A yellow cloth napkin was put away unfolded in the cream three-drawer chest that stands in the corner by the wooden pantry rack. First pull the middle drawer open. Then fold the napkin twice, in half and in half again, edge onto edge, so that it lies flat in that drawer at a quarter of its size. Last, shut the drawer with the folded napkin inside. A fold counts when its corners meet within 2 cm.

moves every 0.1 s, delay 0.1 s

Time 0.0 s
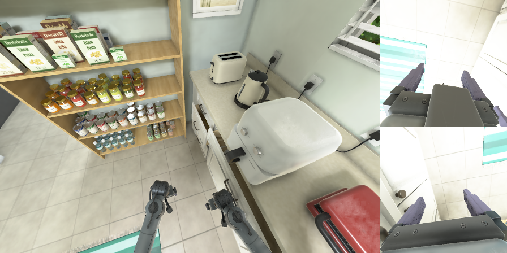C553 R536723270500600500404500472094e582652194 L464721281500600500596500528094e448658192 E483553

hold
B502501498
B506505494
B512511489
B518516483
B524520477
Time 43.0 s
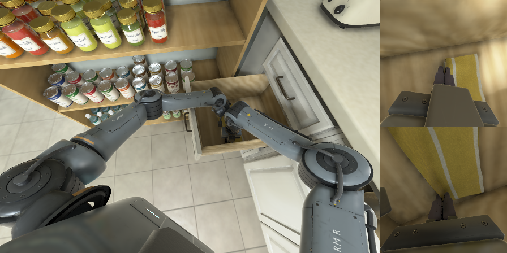C569 R553687299508599486600491496022e575577253 L546686354515585550597496476019e460607313 E531569

R493504500499500505500 L493503499499500505500
R488504499499500506500 L488503499498500507500
R485500498499500507500 L485500497497500508500
R485494499499500507500 L485495497495500509500
R491485500500501504500 L490487498493501507500
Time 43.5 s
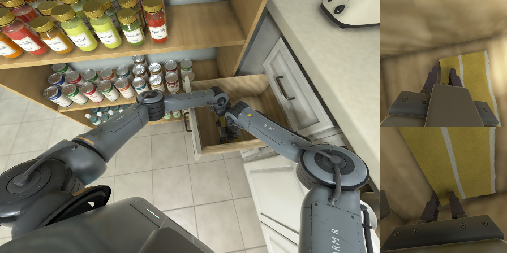C569 R548687298498599484600501496030e576579253 L540687352505588547597507476030e463607312 E531569

R498478501501503500500 L496481499492503504500
R504481504501507498500 L498483499492507501500
R507487506501511498500 L498490498493511499500e487492510
R509493506501513498500 L498496498495514497500
R512497507501514498500 L500498496496516496500
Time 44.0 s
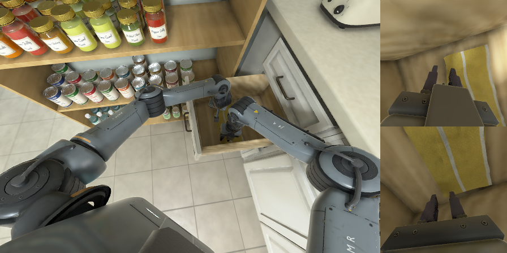C569 R549678300497599487598501481030e579574251 L538679351509594533591506459030e459602316 E531569

R514498510501515498500 L501500494497516496500
R516498512502516497500 L502500493498516496500
R517498515503516497500 L503500491499515497500
R518499517504516498500 L505500489499514497500
R519499519505517499500 L507501487500513498500
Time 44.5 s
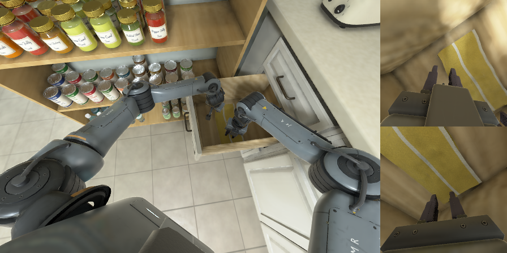C569 R558677308498600492588498452030e580576250 L539679347524594525575498434030e450604318 E531569

R520499521505517499500 L508501485501512500500
R519500522505516498500 L509501483502511501500
R517500522505516498500 L509500483502511501500
R514500520505516498500 L508500483501511501500
R513500518505516497540 L508500484501510502540
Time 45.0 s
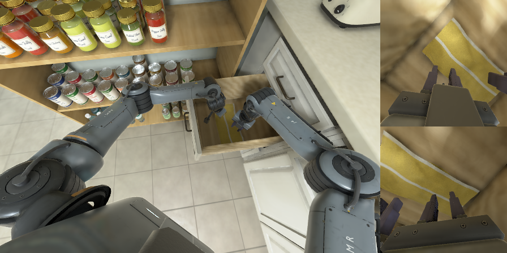C569 R567677318499600501570501429030e579578251 L543679339528593522561501420030e451604318 E531569

R511501516504516496540 L508500485501511502540
R509501514503517495540 L507499486501512501540
R505500512502517495540 L505498488500512501540
R503500509502516495535 L503498489499512502540e504493502
R502500508502516494500 L503498490498513501535
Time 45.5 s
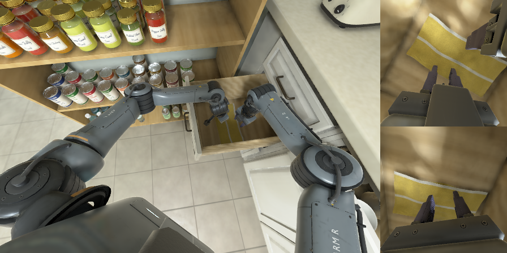C569 R572677326509599506544501410060e572581254 L547678331529594517541503409046e453603318 E531569

R502500507501516494500 L504498490498513501500
R500500505501515494500 L501499492498513501500
R500500503501514494500 L501498493498512500500
R500500502501510496500 L501498495498509500500
R500500502500506497500 L501499497499506500500
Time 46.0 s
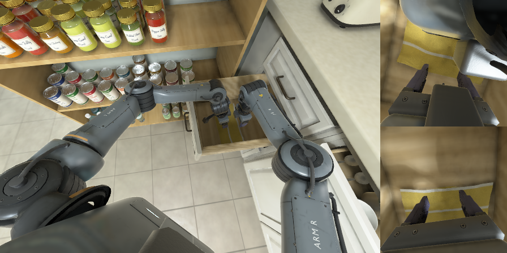C569 R573677329521598504517500401073e562584258 L548677326531595506519500402074e454601318 E531569

R501500501500503498500
L500500499
hold
hold
hold
